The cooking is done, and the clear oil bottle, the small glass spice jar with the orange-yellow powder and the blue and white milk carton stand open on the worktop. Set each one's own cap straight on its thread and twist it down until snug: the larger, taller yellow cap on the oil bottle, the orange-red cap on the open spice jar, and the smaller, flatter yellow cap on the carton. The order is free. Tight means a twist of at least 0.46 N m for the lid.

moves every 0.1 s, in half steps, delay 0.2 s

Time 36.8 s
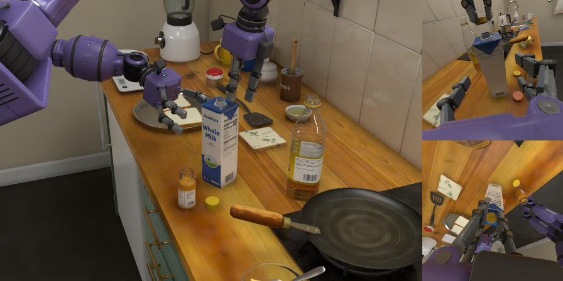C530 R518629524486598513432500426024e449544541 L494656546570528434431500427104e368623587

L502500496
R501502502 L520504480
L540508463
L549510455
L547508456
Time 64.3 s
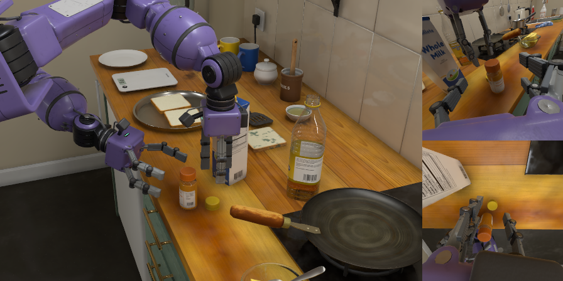C530 R506674504499600500514500401054e448583556 L479674508588523459458500409116e363634585

R500528500
hold
hold
R500500500
hold
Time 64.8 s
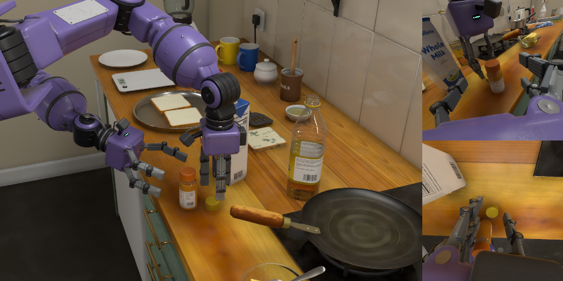C530 R506681503499600500515500401055e449588556 L479674508588523459458500409116e363635585

hold
hold
R500502500
R502516499499500498500
R502530499499498498500
R500534500
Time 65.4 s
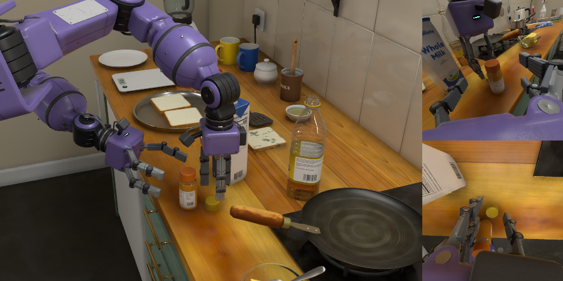C530 R506682503499600500515500401054e449589556 L479674508588523459458500409116e363635585

R500530500502498499500
R500524500
R500518500500498500460
R500510500500500500460
R500502500499500498460
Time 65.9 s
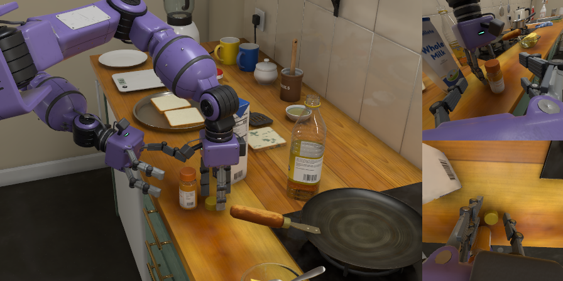C530 R506690503500600500516500401054e450594555 L479674508588523459458500409116e363635585

R500500500
R501500502500500500460
R500500500500500500461
hold
hold
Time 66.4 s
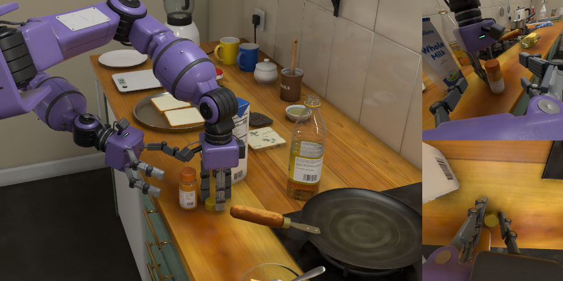C530 R507690503500600499517499401034e449594556 L479674508588523459458500409116e363635585

R501494502
R503468500501494502500
R507440500501482502500
R512432499503454500500
R516436501503426500500e506460495
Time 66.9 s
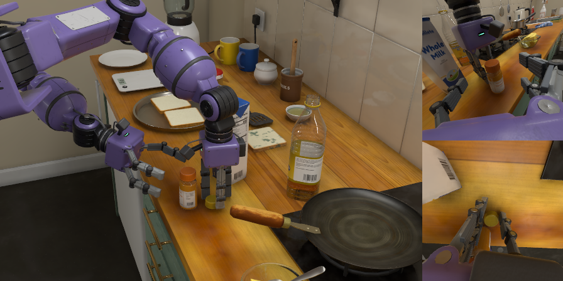C530 R507686503500600500520500402034e449590556 L479674508588523459458500409116e363635585

R520438500503414500500
R523438501503414500500
R524440500504414499500
R524442500506412498500
R526440501505412496500
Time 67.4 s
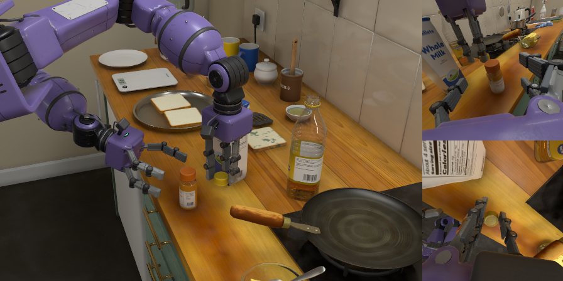C530 R512668503499600502580502439034e452580554 L479674508588523459458500409116e363635585

R526440501503414498500e513454481
R526440501503412498500
R524440500505412496500
R523444501506414495500
R524440500506414495500
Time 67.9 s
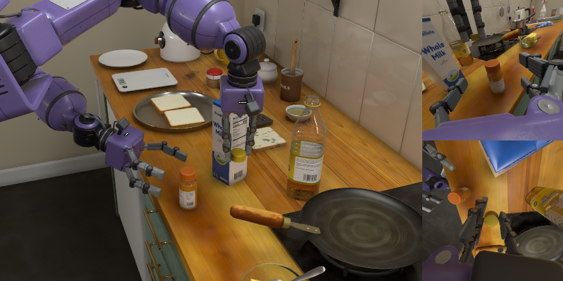C530 R519651503498600505598501519034e455568549 L479674508588523459458500409116e362635584

R526440501506412495500
R526440501506412495500e512448469
R524442500505414494500
R524440500507414493500
R526440501507414493500
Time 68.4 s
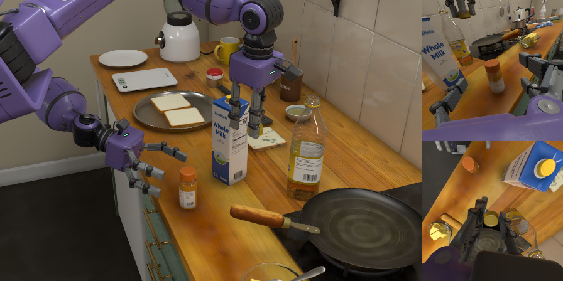C530 R526635503496600509552495585034e458555541 L479674508588523459458500409116e362635585

R526442501507412493500
R530444500507412493500
R536446499509414491500
R544454500509414491500e523464444
R552464500509414489500
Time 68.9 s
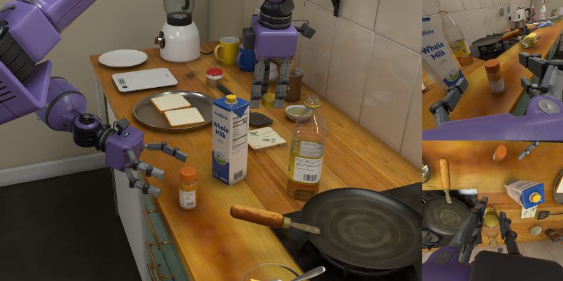C530 R533618503494599511472488595034e462544530 L479674508588523459458500409116e362635585

R557478500509414489500
R563492501509414489500
R566504502509414489500
R564512500511416487500
R563516501511416487500
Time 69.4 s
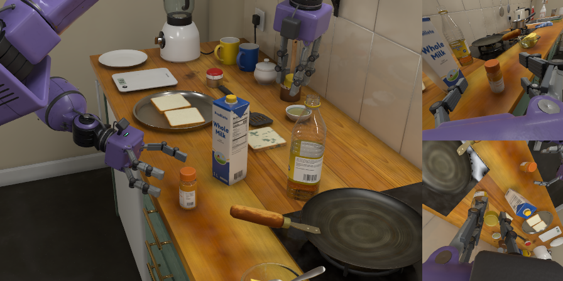C530 R549612503493599514410488542034e473543513 L479674508588523459458500409116e362635585

R560520501509416486500
R553530501508428487500
R543534501507446490500
R526522501505472494500
R507508500503492498500
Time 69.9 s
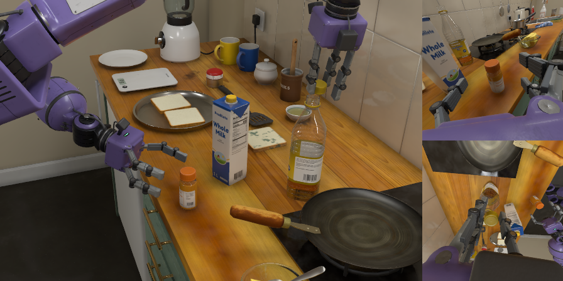C530 R564617503492598516405497469034e486557498 L479674508588523459458500409116e362634585

R498500501
R498498501500500500500
hold
hold
R494508509
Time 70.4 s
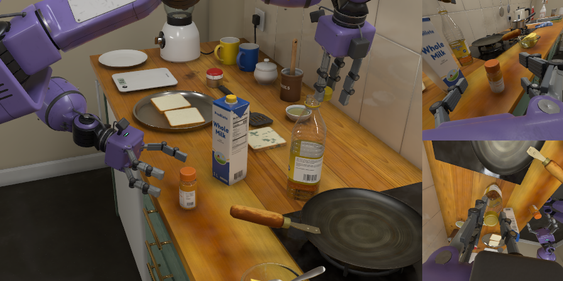C530 R566619503493598517408500461034e487558497 L479674508588523459458500409116e362635585

R488514521
R487514527
R488512524
R491510519e492498523
R492506516e495504524
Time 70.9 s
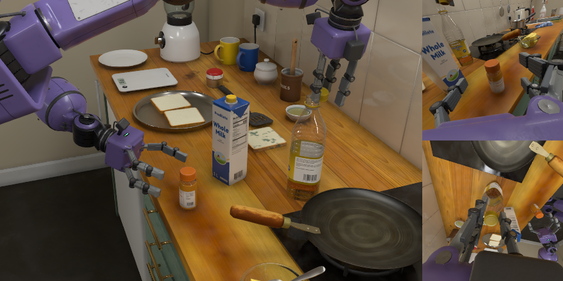C530 R564622508493598517408500461034e485556502 L479674508588523459458500409116e362635585

R493504515e495506521
R495500514e495504516
R497498510e497502510
R496502505
R498502504492500496500
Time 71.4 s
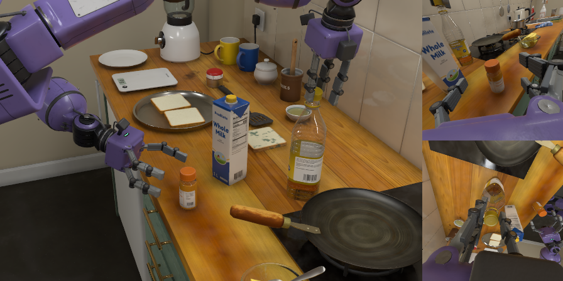C530 R563623512493598517408500461034e483557507 L479674508588523459458500409116e363635585

R498502504483500493500
R497504507476500490500
R499508506476500490500
R500510500485500493500
R501512494
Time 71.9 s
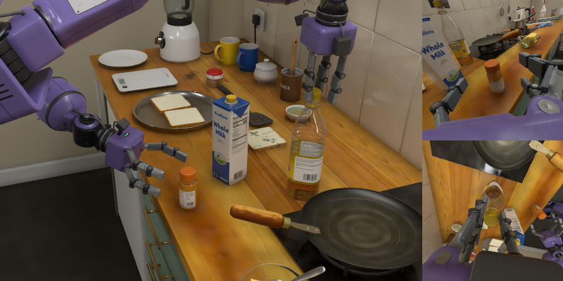C530 R562624513498600504408500462034e479557517 L479674508588523459458500409116e363635585

R502510496
hold
hold
hold
R499510498500520500500
